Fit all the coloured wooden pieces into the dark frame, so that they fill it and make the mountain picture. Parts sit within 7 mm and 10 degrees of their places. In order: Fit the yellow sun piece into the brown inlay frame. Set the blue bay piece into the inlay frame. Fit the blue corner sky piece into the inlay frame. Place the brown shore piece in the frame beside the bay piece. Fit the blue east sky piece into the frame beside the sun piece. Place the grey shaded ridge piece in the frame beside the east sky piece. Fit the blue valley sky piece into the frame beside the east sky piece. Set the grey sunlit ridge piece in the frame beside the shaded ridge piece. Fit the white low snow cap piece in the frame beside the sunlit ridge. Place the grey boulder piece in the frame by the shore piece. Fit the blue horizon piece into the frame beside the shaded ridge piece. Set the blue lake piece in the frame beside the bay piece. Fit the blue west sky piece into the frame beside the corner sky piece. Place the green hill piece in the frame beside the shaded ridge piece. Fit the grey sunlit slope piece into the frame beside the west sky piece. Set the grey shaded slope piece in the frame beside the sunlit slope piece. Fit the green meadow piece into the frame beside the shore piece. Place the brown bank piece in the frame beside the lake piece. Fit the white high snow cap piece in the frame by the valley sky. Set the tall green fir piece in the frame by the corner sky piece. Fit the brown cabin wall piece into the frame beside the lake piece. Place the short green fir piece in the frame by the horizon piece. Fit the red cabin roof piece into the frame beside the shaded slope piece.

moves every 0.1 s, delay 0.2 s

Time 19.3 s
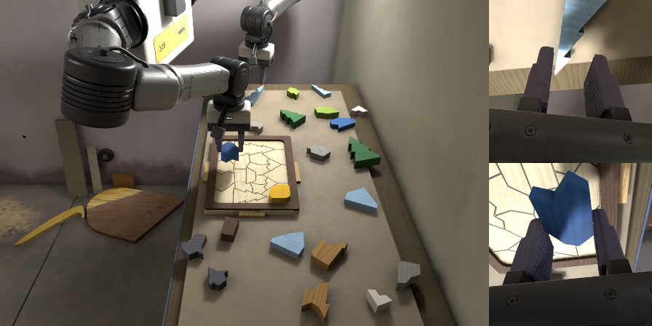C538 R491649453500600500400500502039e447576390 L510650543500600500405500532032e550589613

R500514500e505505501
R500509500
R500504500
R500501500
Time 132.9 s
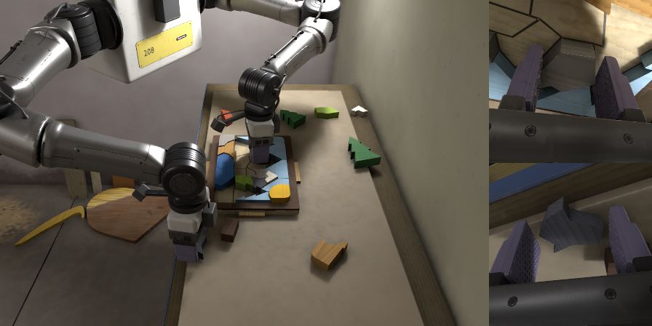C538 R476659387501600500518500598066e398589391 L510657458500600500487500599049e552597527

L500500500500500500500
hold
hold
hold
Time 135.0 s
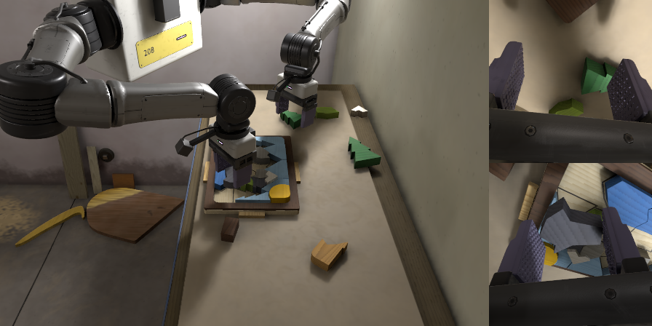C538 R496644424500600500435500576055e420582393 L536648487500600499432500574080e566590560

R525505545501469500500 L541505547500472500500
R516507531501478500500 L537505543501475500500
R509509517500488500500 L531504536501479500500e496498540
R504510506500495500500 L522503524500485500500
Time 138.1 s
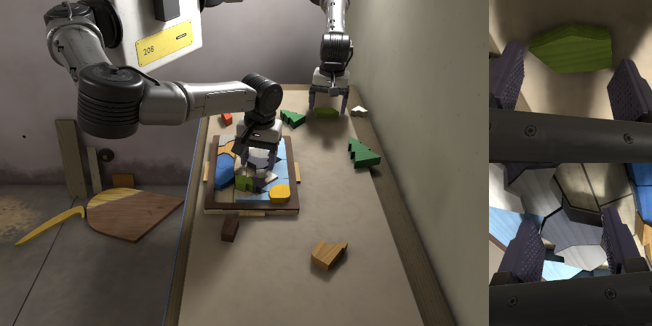C538 R509656448500600500404500528059e446588401 L562659517501600500404501529078e566594596

hold
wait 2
R500498500 L500496500
R500494500 L500491500
R500488500 L500484500
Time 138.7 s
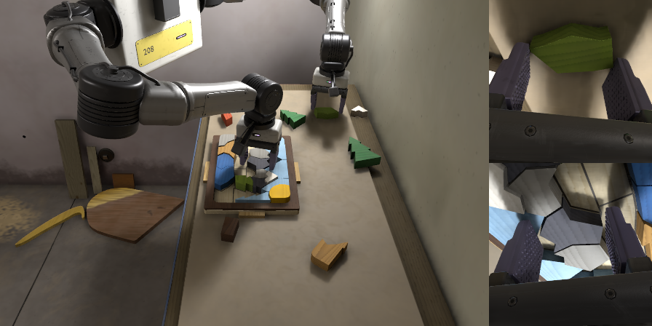C538 R509656448500600500404500528060e446588401 L562659516501600500404501529070e566594596

R501485499500500500491 L500478499
R503485496500501500500 L497475497500498501500
R507487490500502500500 L492476493500495501500
R515491477500505500500e499496500 L481481483500489500500e503489482
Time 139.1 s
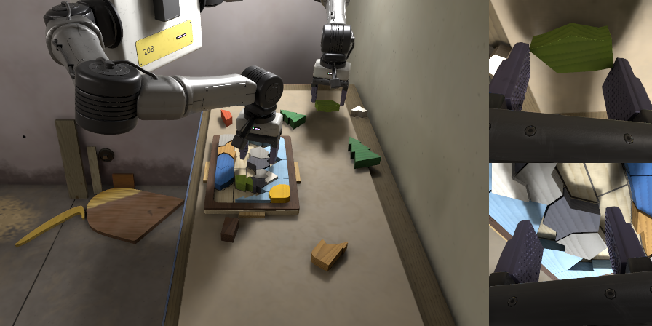C538 R510651448500600500404500528060e446586401 L562651516501600499404501529070e566592597

R523494463500507500500e500498500 L470486473500482500500
R530498452500509500500e504500502 L462491464500477500500
R534501447499511500500 L458495460500473500500
R536504444499511500500 L455499459500472500500
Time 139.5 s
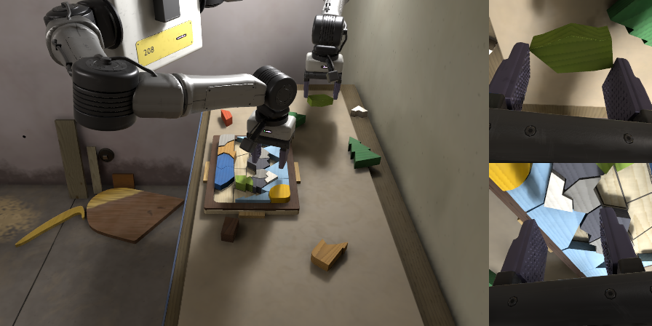C538 R517647436500600500406500535051e445584401 L552644508501600500400501510070e567587590

R537504444500511499500 L454499459500471500500
R537506443500511499500 L455500458500471501500
R536506445499511500500 L455501459500472501500
R533505452499510500500 L456500461499473500500e486501446
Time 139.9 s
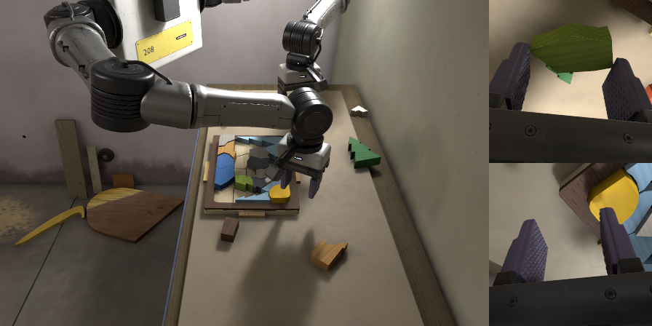C538 R532649413500600501413500550051e451587404 L534643491501600500405501469070e567587568

R528504459499508499500 L458500462499473500500e483500448
R520504471499506499500 L458500461499473500500e479501448
R512503482 L456502460500473500500e475504447
R505502492499501500500 L458503462500474500500e474503452
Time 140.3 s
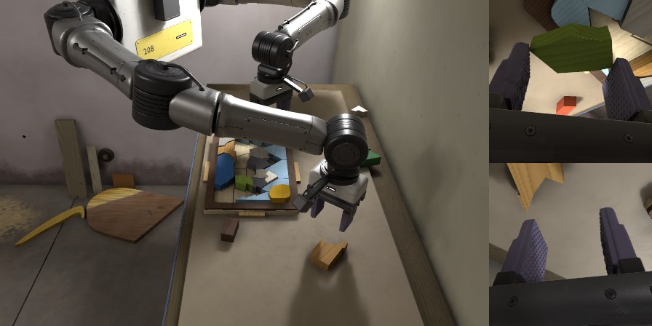C538 R544651394500600501421500561051e465592414 L516643474501600500424501435070e561588544

L463504467499477500500
R501500500 L475506477499484500500
L485508486500490500500
L494510494
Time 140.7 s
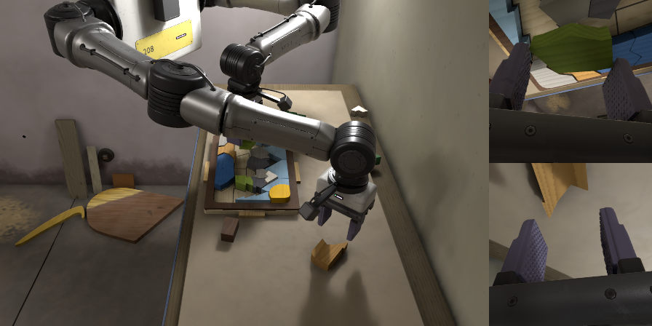C538 R546651390500600500422500563051e470594419 L499645459501600500451501413070e550589524

L498510498
L500508500
L501505501
hold
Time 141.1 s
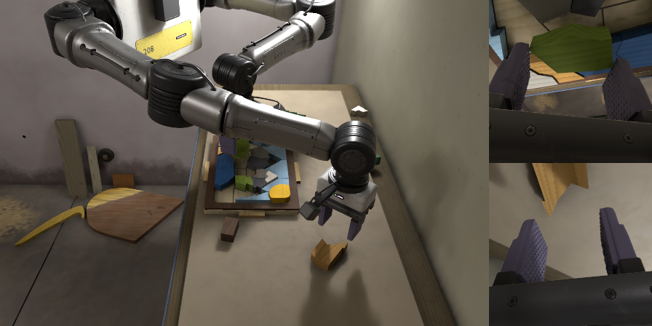C538 R546651390500600500422500563051e470594419 L496649457501600501456501410070e547593520

L500501500
hold
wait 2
R498502498 L501500500
R496503494 L501501500500500499500
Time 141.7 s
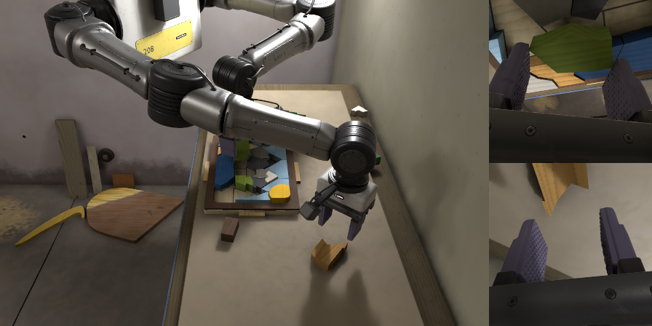C538 R546651390500600500422500563051e470594419 L496650457501600501456501410070e547593520

R490505487 L500503500
R485506481 L499505500
R482507477500501500500 L500506500
R483507479 L500507500
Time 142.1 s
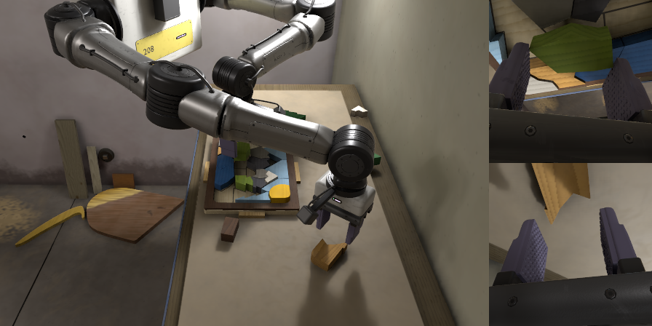C538 R545652388500600500422500562051e469595418 L497650457502600501456501410070e547593520

R487506484 L500508500
R493505491 L500508500
R497507496 L500507500
R500510500 L500505501
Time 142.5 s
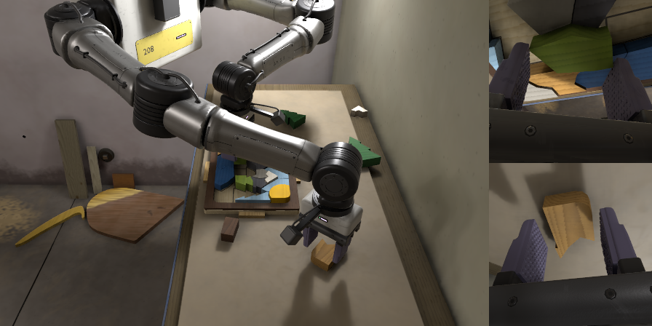C538 R537655379500600500422500563051e464596413 L496654457502600501456501410070e546596520

R500509501 L500504501
R500505500 L500503500499500501500
R500502499
L501500500500500501500
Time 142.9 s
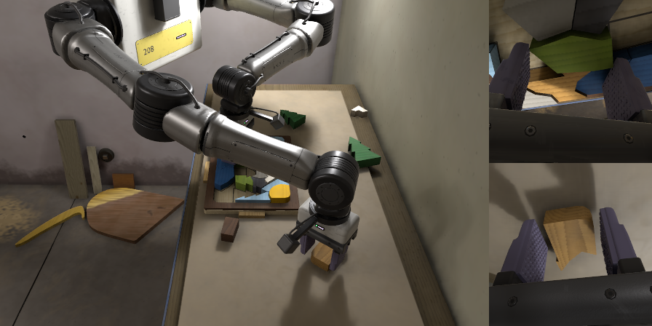C538 R537658379500600500422500563051e464598414 L496656457502600501456501410070e546597520

hold
hold
R500500500500500500483 L500500500500500500510
L500500500500500500505
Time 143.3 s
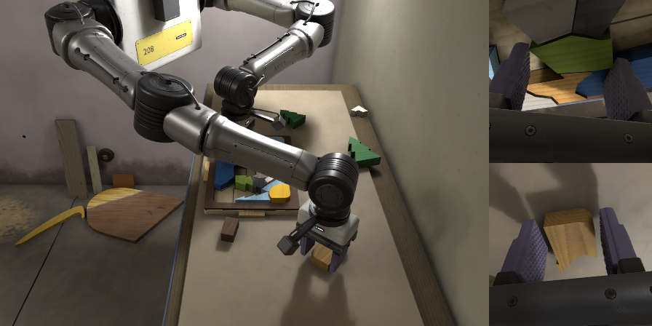C538 R537659379500600500422500563051e465598414 L497656457500600500456500410070e547597520

hold
hold
hold
hold
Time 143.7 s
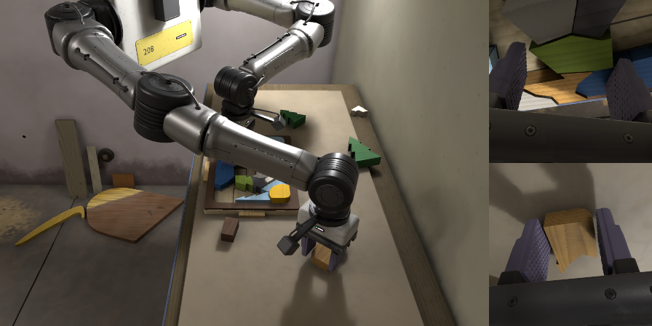C538 R537659379500600500422500563042e465598414 L497656457500600500456500410075e547597520

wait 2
R500496500 L500497500
R500491500 L500493500
R500483500 L500488500
R499477500 L501485500500500500460
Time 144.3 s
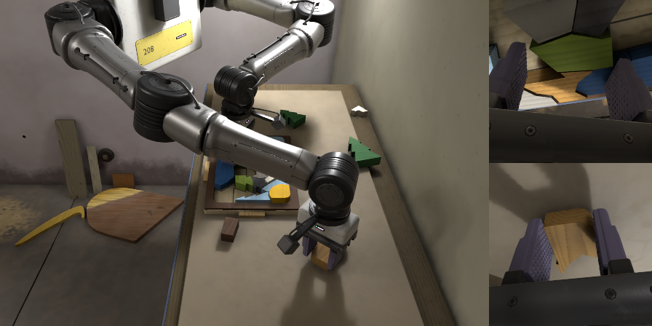C538 R537658379500600500422500563041e465598414 L497655457500600500456500410075e547597520

R496475503500498500500 L504485502500499500460
R491477507500496500500 L509488506500497500460
R482482515501493500500 L520491515500493500500e515491520
R472487524501489500500 L530494523500489500500e521492530
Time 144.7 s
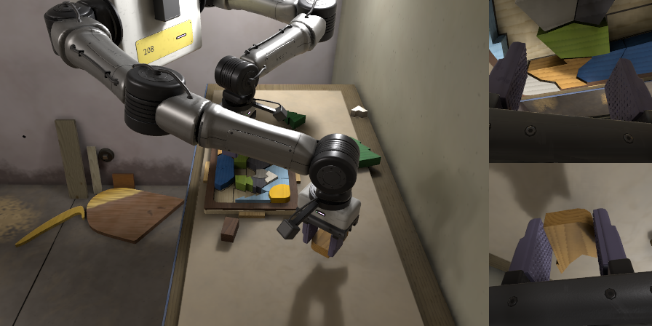C538 R536649380500600499421501562041e462593411 L498649458500600500457500410075e548594521

R462492533501485500500e451485472 L540497530500486500460e526495541
R455496538501483501500 L546500534500484500465e525498546
R452497540501482501500 L550499536500483500500e524496551
R453500541501481501500 L551501537501483500500
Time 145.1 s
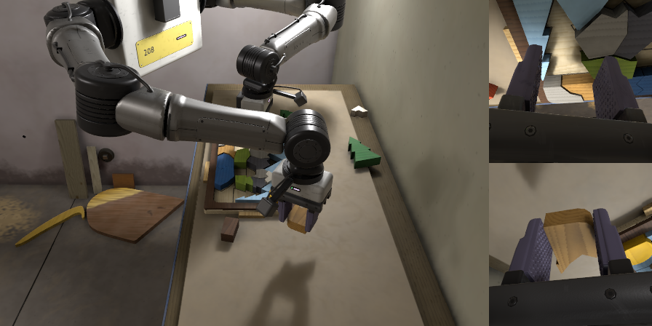C538 R523644390501600499412501547041e446587401 L511647468500600500472500404045e556591532

R453501541501481500500 L550501537501483500500
R453502540500482500500 L550500536500483500500
R457504536500484501500 L550501536500483500500
R463505532501485501500 L550502537500483500500e507497551
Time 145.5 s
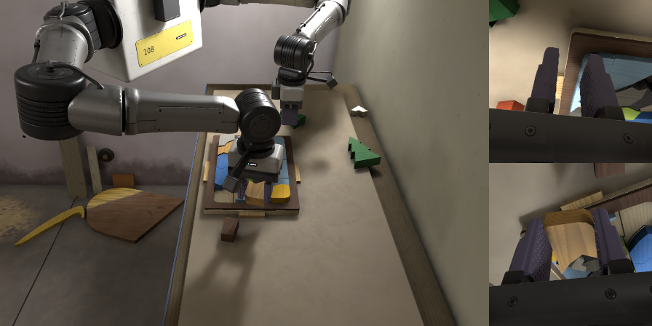C538 R504644407501600500402501522041e426583394 L533647483500600500497500400024e565591554

R474507523501489501500 L551504537500482500500
R485509513501494500500e492502499 L551504536500483500500
R494510505e499501500 L550505536501483500500
R498510501500499500500 L550505535501483499500
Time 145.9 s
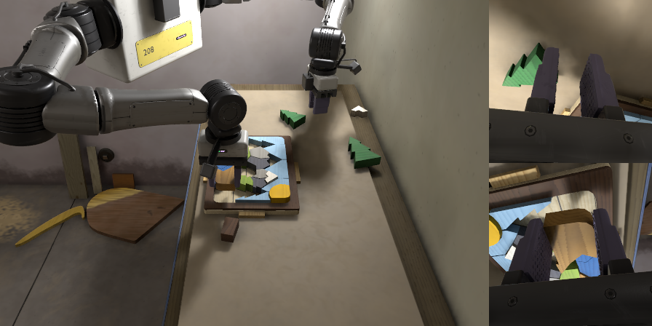C538 R490646419500600500400500504041e415584392 L554648498500600499522500403024e568590576

R500508500 L546506533500484499500
R500505500 L539504529500487500500
R500502500 L527503520500491500500
L516501510500495499500
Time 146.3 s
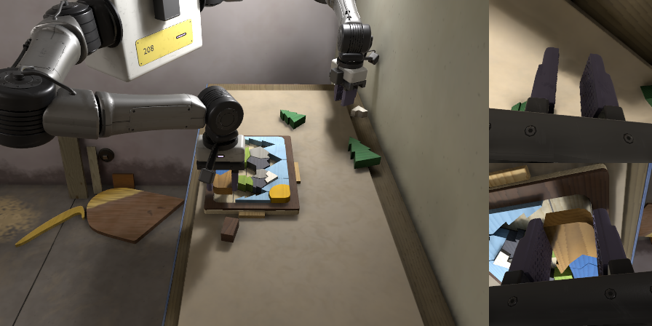C538 R489650420500600500400500503041e414585392 L575651514500600500546500411024e567591594

L507501504500498499500
L502500501500499500500
R500500500
hold
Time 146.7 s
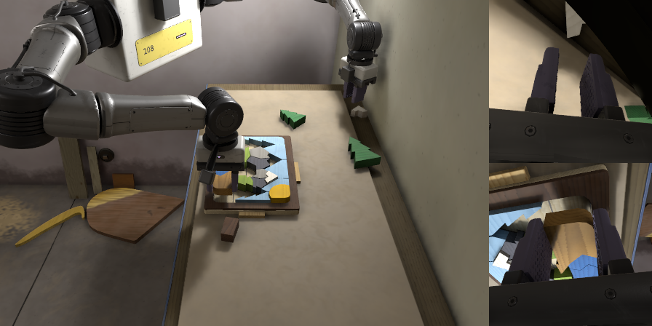C538 R489650420500600500400500503041e414585392 L580651517500600500550500414024e566592597

L499501500
R500501500 L499506500
R500502500499500499500 L499512499
R500503500 L499515499
R500504500 L500515499
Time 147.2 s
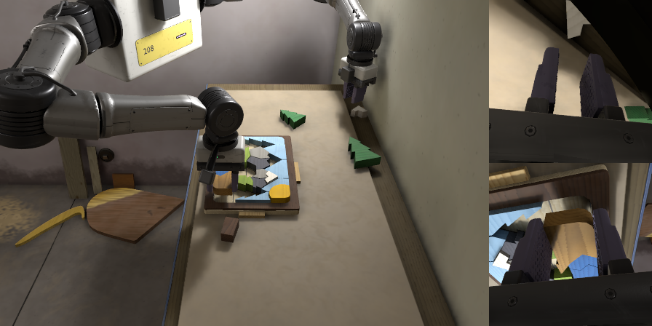C538 R489650420500600500400500503041e415586392 L580652517500600500551500414024e566592597

R500506500 L500514500
R500507500 L500512500
R500508500 L500510500
R500508500 L500508500
